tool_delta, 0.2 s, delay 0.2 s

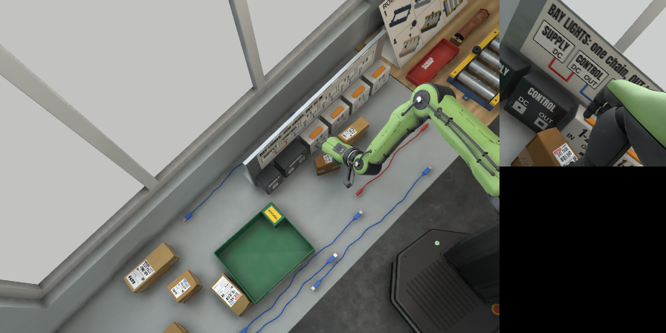R 54 1480 563, -17 96 23, -70 -28 65, 49, tips 15 3 125, 15 91 125, 6 43 74, -10 40 66. Base. Camera 1621, -14 93 33, 99 15 0

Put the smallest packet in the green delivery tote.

R499496513506519523501t500500500i500499500m500499500r500500499 B500500500
